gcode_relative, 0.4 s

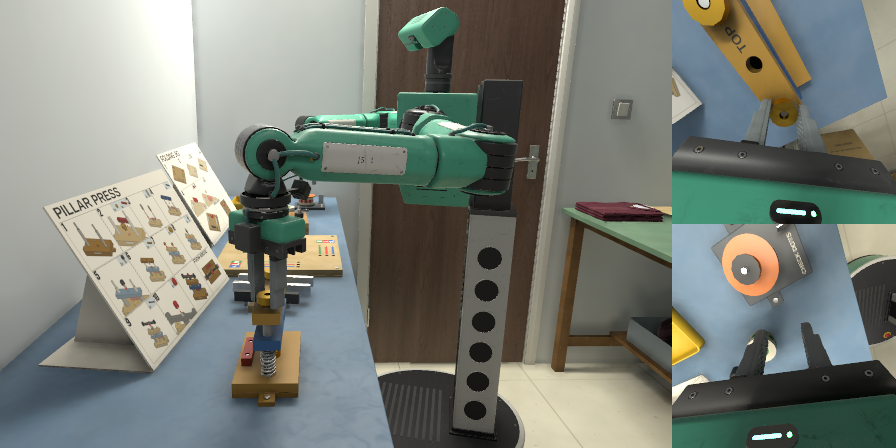R 526 -336 120, -1 0 -100, -100 4 1, 40. L 249 855 150, 0 0 -100, -89 45 0, 30. Base. Camera 6 1505 431, 21 -95 -24, -98 -22 2

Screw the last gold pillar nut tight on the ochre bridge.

T2 G91 G1 X0.4 Y0.0 Z-0.1 A0.0 B0.3 C-12.1 S0.0
